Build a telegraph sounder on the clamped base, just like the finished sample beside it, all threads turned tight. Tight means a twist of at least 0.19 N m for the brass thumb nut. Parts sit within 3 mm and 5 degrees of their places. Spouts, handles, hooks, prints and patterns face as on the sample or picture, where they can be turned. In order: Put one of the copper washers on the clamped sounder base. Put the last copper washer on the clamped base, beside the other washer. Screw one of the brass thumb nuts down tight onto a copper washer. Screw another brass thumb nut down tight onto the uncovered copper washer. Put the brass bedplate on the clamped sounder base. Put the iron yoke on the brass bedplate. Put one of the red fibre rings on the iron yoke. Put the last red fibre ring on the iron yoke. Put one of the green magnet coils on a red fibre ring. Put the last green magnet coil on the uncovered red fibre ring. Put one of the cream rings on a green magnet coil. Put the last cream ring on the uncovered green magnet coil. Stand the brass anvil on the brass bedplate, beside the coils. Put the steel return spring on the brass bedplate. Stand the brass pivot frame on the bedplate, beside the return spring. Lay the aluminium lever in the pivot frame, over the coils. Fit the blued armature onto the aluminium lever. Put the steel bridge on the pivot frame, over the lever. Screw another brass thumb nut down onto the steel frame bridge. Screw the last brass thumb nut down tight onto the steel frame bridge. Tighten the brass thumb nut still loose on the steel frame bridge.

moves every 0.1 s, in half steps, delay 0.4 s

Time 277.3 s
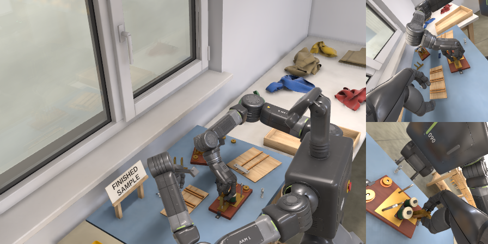C533 R529772537485597479582500443009t514534624i524557625m507559625r490543556l478542551e565722615 L486745516500600500475500403038t515480624i523427625m506427626r490459566l479461559e505741438

R504498502
hold
Rm499490495
hold
R504498502497502499500
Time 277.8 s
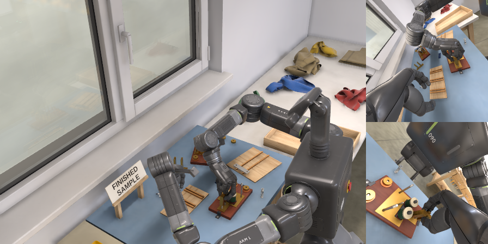C533 R530772537485597479582500443009t514534624i524557625m507559625r490543556l478542551e565722615 L486745516500600500475500403038t515480624i523427625m506427626r490459566l479461559e505741438

R504502502495504499500
R504506502495506499500e505504509
R504508502496506498500
R504512502
R504514500t503519493
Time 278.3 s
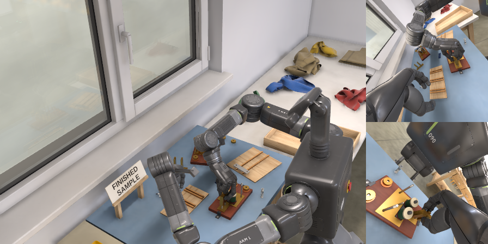C533 R530772537486597478582499442009t514534624i524557625m507558625r490543556l478542551e565723616 L486745516500600500475500403038t515480624i523427625m506427626r490459566l479461559e505741438

R503514501
R503512501
hold
R503500501
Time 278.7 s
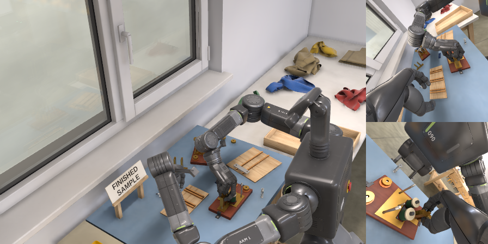C533 R530775537486596477580497440009t514534624i524557625m507558625r490543556l478542551e566725617 L486745516500600500475500403038t515480624i523427625m506427626r490459566l479461559e505741438

hold
hold
R503498501t501510497i499495498m499495498
Rt501500500i500499500m500499500
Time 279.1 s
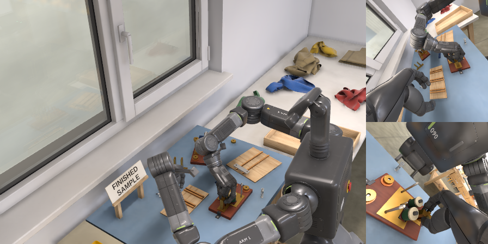C533 R530777537486596477580497440009t515534624i524557625m507558625r490543556l478542551e566726617 L486745516500600500475500403038t515480624i523427625m506427626r490459566l479461559e505741438

Rt500499500i500501500m500501500
Rt500499500i500502500m500502500
Rt500499500i500502500m500502500
Rt500498500i500503500m500503500
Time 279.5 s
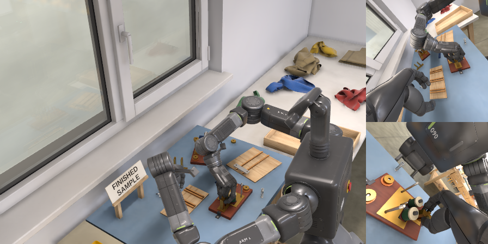C533 R530777537486596477580497440010t514534624i524558625m506559625r490543556l478542551e566726617 L486745516500600500475500403038t515480624i523427625m506427626r490459566l479461559e505741438

Rt500495500i500506500m500505500r500500503l500498503
Rt500496500r500499503l500499503
Rt500498500r500498507l501498505
Rr500499504l501500503
Rl500500503
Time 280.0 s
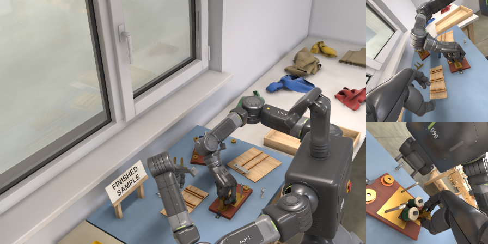C533 R530777537486596477580497440016t514531624i524561625m506562625r490543556l478542551e566726617 L486745516500600500475500403038t515480624i523427625m506427626r490459566l479461559e505741438

Rr500500502l500500502
hold
Rr500500502l501500501
Rt501500500r500500502l501500501
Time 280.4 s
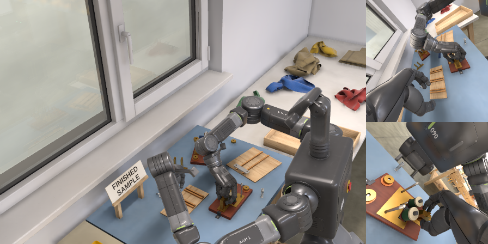C533 R530777537486596477580497440023t514528624i524566625m506565625r490541562l478540556e566726617 L486745516500600500475500403038t515480624i523427625m506427626r490459566l479461559e505741438

R503494501
R503488501l500499501
R503478501
R503468501
R503466501r500500501
R503472501e502484499
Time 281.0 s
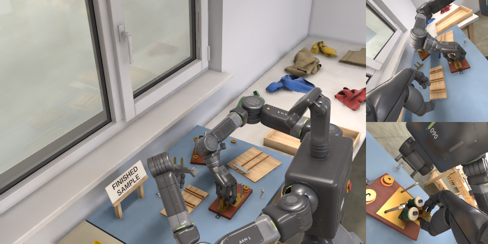C533 R530776537486596477580497440023t515527624i524566625m506565625r490541565l478540559e566725617 L486745516500600500475500403038t515480624i523427625m506427626r490459566l479461559e505741438

R503484501e502488499
Re499496498
hold
hold
